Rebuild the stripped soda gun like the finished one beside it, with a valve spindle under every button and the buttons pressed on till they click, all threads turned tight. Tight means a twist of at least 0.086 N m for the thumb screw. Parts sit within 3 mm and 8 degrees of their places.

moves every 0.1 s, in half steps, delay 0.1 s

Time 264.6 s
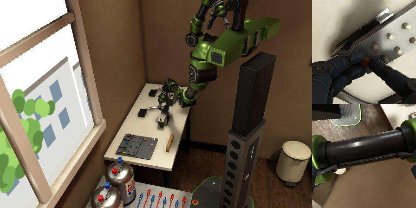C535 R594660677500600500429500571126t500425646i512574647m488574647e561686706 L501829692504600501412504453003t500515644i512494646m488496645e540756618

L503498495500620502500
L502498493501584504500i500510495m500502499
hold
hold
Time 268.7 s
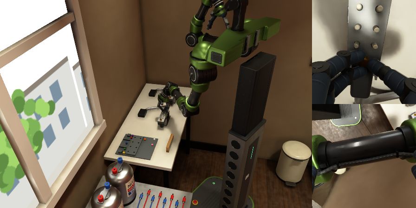C535 R595661677500600500429500571126t500425646i512574647m488574647e561685707 L501829692503600499404503527001t500513644i512493646m488498645e544763605

L501474496500484500500t500501500i500498500m500499500
L501474496500466500500t500502500i500497500m500498500
L501486496500438500500t500504500i500496500m500496500
L500494498500414500500t500503500i500494500m500489500
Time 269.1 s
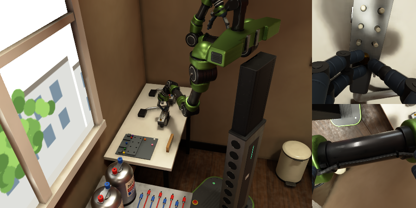C535 R595660677500600500429500571126t500425646i512574647m488574647e561685706 L501826691503600500402503519003t500514645i512491646m488497645e544763606

L500500500500388500500t500501500i500495500m500490501
L500502500498372500500t500500501i500496500m500491501
L500502500499362502500
L500502498499362502500
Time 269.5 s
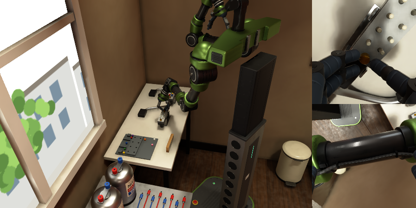C535 R595661677500600500429500571126t500425646i512574647m488574647e561686706 L502826691504600502407504463014t500517645i512486646m488487646e541758615

L500506494499386502500
L502512491498418500500t500496500i500503500m500503500
L502512493498454500500t500495500i500504500
L503510495500478500500t500495500i500504500m500504500
